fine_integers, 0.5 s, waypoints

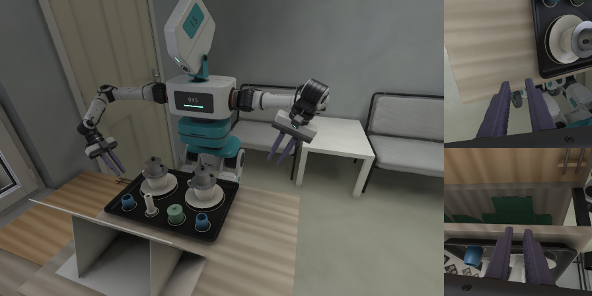R 435 -267 821, 16 66 -74, -97 23 0, 17. L 401 427 1004, 0 -34 -94, 0 -94 34, 24. Base. Camera 1076 479 1438, -81 -30 -50, -33 94 -3
43492,-26720,82094,-15496,19505,6016,1726,40056,42699,100409,27954,-3,-45,2389,0,0,0

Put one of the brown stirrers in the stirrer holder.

38510,-35859,76158,-17038,18152,6886,1726,40070,42695,100399,27966,-4,-52,2389,-3,5,3
